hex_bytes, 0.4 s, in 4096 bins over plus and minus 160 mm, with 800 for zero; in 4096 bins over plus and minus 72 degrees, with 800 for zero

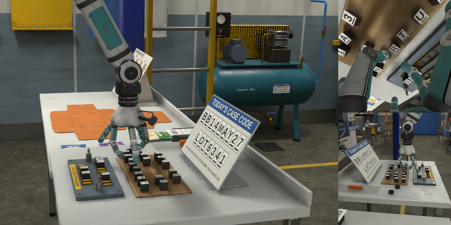R -114 505 1481, 0 100 0, -100 0 3, 93, tips 0 -24 147, 111 -36 130, 13 18 147, -69 95 129, -111 -36 130. Base. Camera 563, 1 25 97, 100 -2 0

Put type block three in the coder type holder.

7343F37FF7F880380E683800800800800800800800800800800800800800800800800800800
